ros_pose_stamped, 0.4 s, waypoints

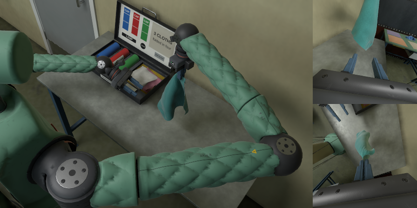R 684 -140 438, 0 1 -100, 99 -17 0, 2. L 641 65 224, 16 -93 -34, -99 -17 0, 44. Base. Camera -34 -569 1317, 49 37 -79, 64 -77 3
right_pose: {position: {x: 0.6840, y: -0.1396, z: 0.4385}, orientation: {x: -0.766, y: -0.643, z: -0.003, w: 0.001}}
right_gripper: {position: 0.0022}
left_pose: {position: {x: 0.6409, y: 0.0645, z: 0.2244}, orientation: {x: 0.627, y: -0.527, z: 0.439, w: 0.369}}
left_gripper: {position: 0.0443}
base: {forward: 0.0000, left: 0.0000, turn_left: 0.000}

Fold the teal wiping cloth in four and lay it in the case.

right_pose: {position: {x: 0.6835, y: -0.1398, z: 0.4381}, orientation: {x: -0.766, y: -0.643, z: -0.003, w: 0.001}}
right_gripper: {position: 0.0045}
left_pose: {position: {x: 0.6411, y: 0.0634, z: 0.2239}, orientation: {x: 0.627, y: -0.527, z: 0.439, w: 0.369}}
